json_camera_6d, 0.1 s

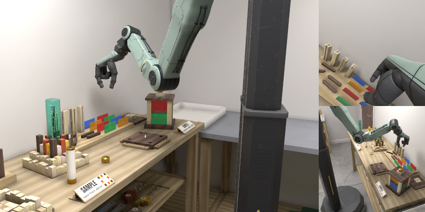R -247 -100 1590, 0 98 21, -92 -8 38, 18, tips 19 30 148, 20 82 150, 8 53 90, -13 48 80. Base. Camera 467, 1 -98 -21
{"arm": {"position": [-0.247, -0.100, 1.590], "rotation": [-0.389, 0.190, -0.901, -0.921, -0.084, 0.380], "gripper": 0.018, "thumb": [0.019, 0.030, 0.148], "index": [0.020, 0.082, 0.150], "middle": [0.008, 0.053, 0.090], "ring": [-0.013, 0.048, 0.080]}, "base": [0.000, 0.000, 0.000]}

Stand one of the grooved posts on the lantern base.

{"arm": {"position": [-0.295, -0.090, 1.576], "rotation": [-0.402, 0.188, -0.896, -0.915, -0.097, 0.391], "gripper": 0.019, "thumb": [0.019, 0.029, 0.148], "index": [0.020, 0.083, 0.150], "middle": [0.008, 0.053, 0.090], "ring": [-0.013, 0.048, 0.080]}, "base": [0.000, 0.000, 0.000]}
